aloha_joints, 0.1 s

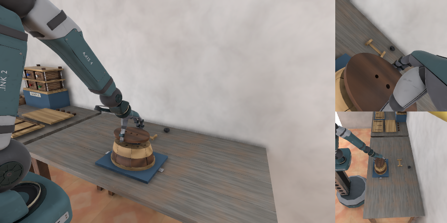R joints 6 8 134 -3 -2, 514 -36 151, 6 -2 -100, 99 -9 6, 96, tips 16 -24 117, 21 107 123, 4 106 126. Torso joints 596. Base. Camera -93 -431 514, 88 33 -34, 36 -93 3
[0.110, 0.138, 2.345, -0.047, -0.027, 1.00, 0.016, -0.024, 0.117, 0.021, 0.107, 0.123, 0.004, 0.106, 0.126, 0.596, 0.000, 0.000, 0.000]

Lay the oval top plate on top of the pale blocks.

[0.109, 0.150, 2.354, -0.073, -0.014, 1.00, 0.015, -0.018, 0.119, 0.021, 0.096, 0.126, 0.005, 0.094, 0.127, 0.596, 0.000, 0.000, 0.000]
